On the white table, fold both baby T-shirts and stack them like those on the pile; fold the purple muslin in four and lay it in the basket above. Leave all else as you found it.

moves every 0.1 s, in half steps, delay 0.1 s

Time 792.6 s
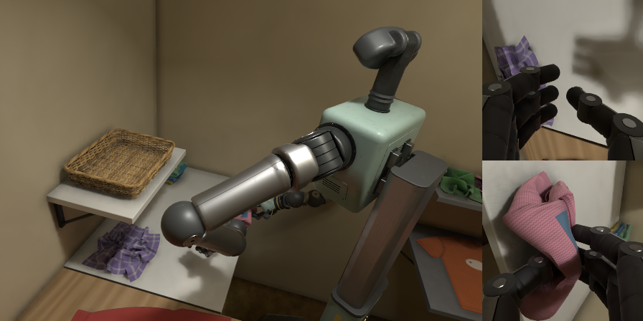C531 R538734527420557519445418513002t500492643i523516647m500512648r477516647e667672536 L491726462449577538562564454007t500513645i523488647m500488647r477488647e487625385

R479456508498502492500
R480458509499502491500e479498516
R479456508499502491500e476498518
R480456509498502492500
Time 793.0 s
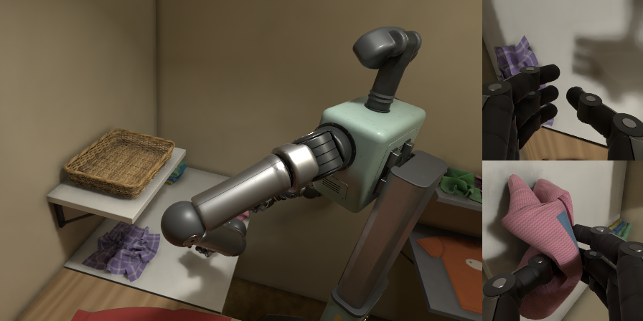C531 R533725529424562520440422515002t500492643i523516647m500512648r477516647e664671538 L491726462449577538562564454007t500513645i523488647m500488647r477488647e487625385

R484460512497504495500
R486464515498506497500
R486468515500506496500
R485468518499506494500
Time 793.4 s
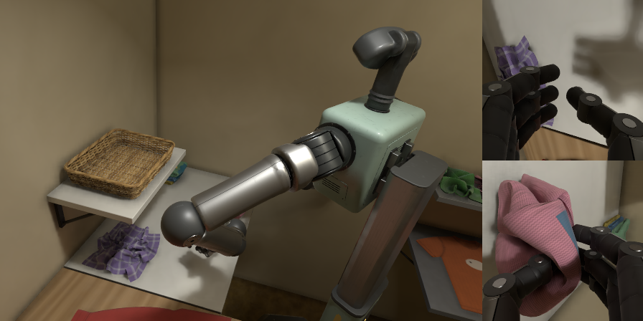C531 R529717531428566521437425518002t500492643i523516647m500512648r477516647e659671541 L491726462449577538562564454007t500513645i523488647m500488647r477488647e487625385

R483466519497506495500
R484466516498506497500
R487466517500506496500
R488466519500506496500
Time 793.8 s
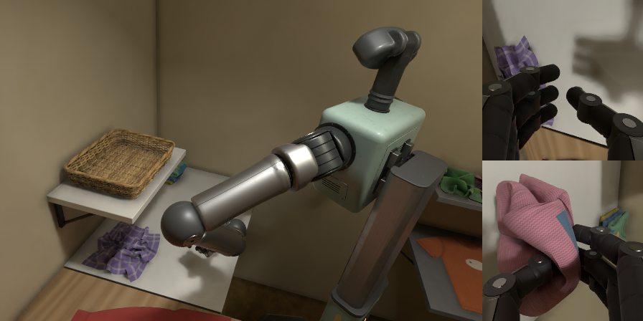C531 R525710535431569523435427522002t500492643i523516647m500512648r477516647e655672541 L491726462449577538562564454007t500513645i523488647m500488647r477488647e487625385

R493470527499506498500
R498476536500508500500
R501478538500510500500
R502478540500510500500
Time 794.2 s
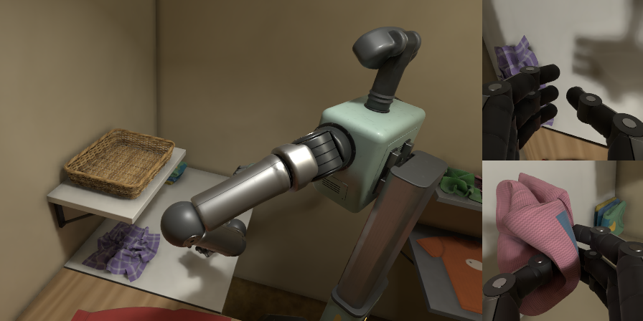C531 R524704542434570527435428526002t500492643i523516647m500512648r477516647e652672541 L491726462449577538562564454007t500513645i523488647m500488647r477488647e487625385

R502478540500510500500
R503478537500508500500e495498503
R503478537500508500500
R502478540500510500500
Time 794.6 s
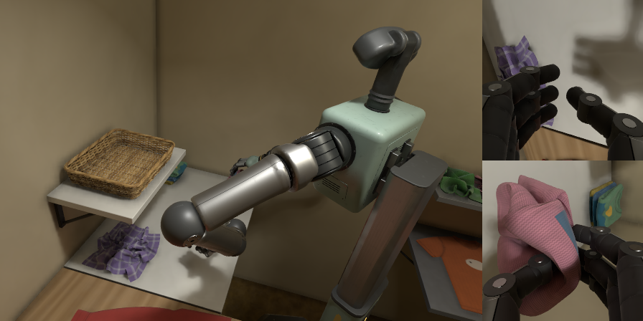C531 R524700550436570531437429530001t500492643i523516647m500512648r477516647e651672541 L491726462449577538562564454007t500513645i523488647m500488647r477488647e487625385

R502478540500510500500
R503478537501508502500
R502486524501506502500
hold
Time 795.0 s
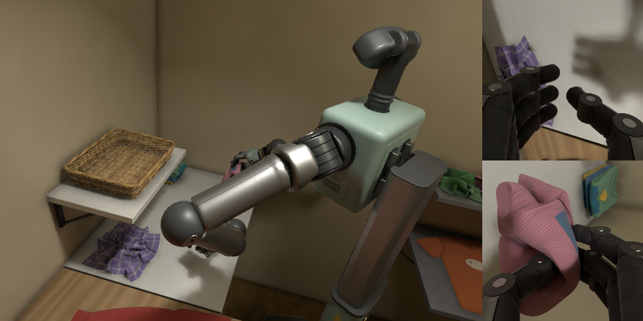C531 R524696559438570535439428534001t500492643i523516647m500512648r477516647e650673540 L491726462449577538562564454007t500513645i523488647m500488647r477488647e487624385

hold
hold
hold
hold
